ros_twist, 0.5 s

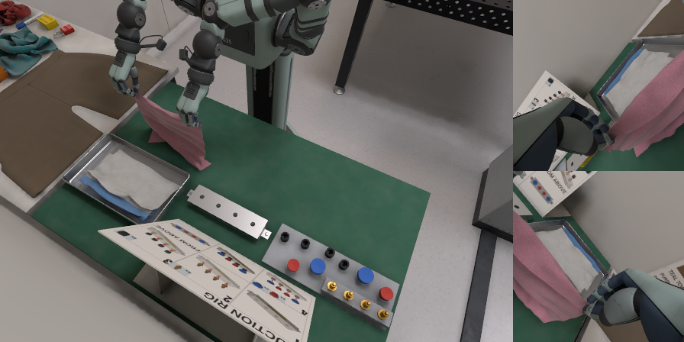R 485 -132 172, 1 0 -100, 100 1 1, 0, tips 14 30 105, 18 43 104, 4 41 101, -10 40 98. L 487 85 173, 2 0 -100, -100 -2 -2, 0, tips 14 -30 105, 17 -43 103, 4 -41 100, -9 -38 96. Base. Camera 869 518 802, -45 -27 -85, -51 86 -1

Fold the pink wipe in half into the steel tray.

right_twist: {linear: {x: 0.031, y: -0.011, z: 0.072}, angular: {x: 0.00, y: -0.11, z: 0.00}}
right_gripper: {position: 0.000}
right_thumb: {thumb_x: 0.000, thumb_y: 0.000, thumb_z: 0.000}
right_index: {index_x: 0.000, index_y: 0.000, index_z: 0.000}
right_middle: {middle_x: 0.000, middle_y: 0.000, middle_z: 0.000}
right_ring: {ring_x: 0.000, ring_y: 0.000, ring_z: 0.000}
left_twist: {linear: {x: 0.030, y: -0.012, z: 0.072}, angular: {x: 0.00, y: -0.11, z: 0.00}}
left_gripper: {position: 0.000}
left_thumb: {thumb_x: 0.000, thumb_y: 0.000, thumb_z: 0.000}
left_index: {index_x: 0.000, index_y: 0.000, index_z: 0.000}
left_middle: {middle_x: 0.000, middle_y: 0.000, middle_z: 0.000}
left_ring: {ring_x: 0.000, ring_y: 0.000, ring_z: 0.000}
cmd_vel: {linear: {x: 0.000, y: 0.000}, angular: {z: 0.000}}
